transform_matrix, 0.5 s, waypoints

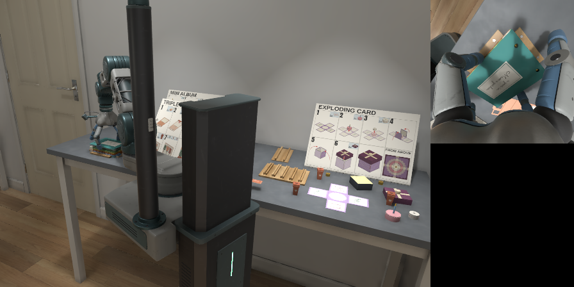R 670 -94 46, 0 0 -100, 34 -94 0, 106, tips 0 -62 158, 112 0 148, 0 64 157, -111 0 148. Base. Camera -678 553 557, 66 -68 -33, -71 -70 3
matrix: 0.939 0.343 0.000 0.670 0.343 -0.939 0.001 -0.094 0.000 -0.001 -1.000 0.046; gripper: 0.106; thumb: 0.000 -0.062 0.158; index: 0.112 0.000 0.148; middle: 0.000 0.064 0.157; ring: -0.111 0.000 0.148
base: 0.000 0.000 0.000

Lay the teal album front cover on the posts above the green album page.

matrix: 0.939 0.343 0.000 0.670 0.343 -0.939 0.001 -0.094 0.000 -0.001 -1.000 0.038; gripper: 0.092; thumb: 0.000 -0.059 0.158; index: 0.112 0.000 0.147; middle: 0.000 0.058 0.157
